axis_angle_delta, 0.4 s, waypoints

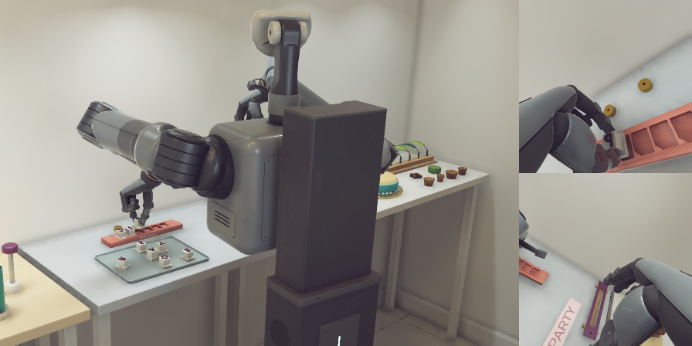R 493 -227 322, 0 0 -100, 100 0 0, 96, tips 17 -13 122, 29 106 123, 6 107 125, -18 107 121. L 650 50 55, -9 9 -99, -91 -42 5, 8, tips 17 -28 123, 25 -61 124, 6 -45 63, -14 -42 56. Base. Camera -1021 824 763, 78 -56 -29, -57 -82 4

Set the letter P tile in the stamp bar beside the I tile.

right position: 0.0 0.0 0.0
left position: 0.0 -0.1 -0.4; rotation: 0.66 -0.21 -0.72 1.4; gripper: 0.0; thumb: 0.4 -1.8 -0.5; index: -0.1 1.8 -0.7; middle: 0.0 0.0 0.0; ring: 0.0 0.0 0.0
base: 0.0 0.0 0.0
